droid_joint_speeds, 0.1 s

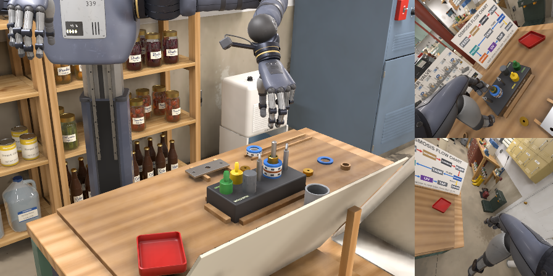R joints 113 21 -87 105 -104 91 -96, 506 -5 1225, 0 0 -100, 100 0 0, 96, tips 15 -12 123, 21 106 124, 4 106 125, -13 107 122, -28 104 102. L joints 76 102 -86 119 64 -50 42, 427 490 1028, 0 0 -100, -97 -24 0, 55, tips 15 -11 125, 24 -82 125, 6 -82 125, -10 -41 65, -21 -39 59. Torso joints 763. Base. Camera 1510 294 1445, -92 4 -40, 4 100 0

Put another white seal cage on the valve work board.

[0.00, 0.00, 0.00, 0.00, 0.00, 0.00, 0.00, 0.00, 0.000, 0.000, 0.000, 0.000, 0.000, 0.000, 0.000, 0.000, 0.000, 0.000, 0.000, 0.000, 0.000, 0.000, 0.000, -0.04, -0.51, 0.11, -0.71, 0.48, 0.14, -0.87, 0.42, 0.000, 0.000, 0.000, 0.000, 0.000, 0.000, 0.000, 0.000, 0.000, 0.000, 0.000, 0.000, 0.000, 0.000, 0.000, 0.000, 0.000, 0.000, 0.00]
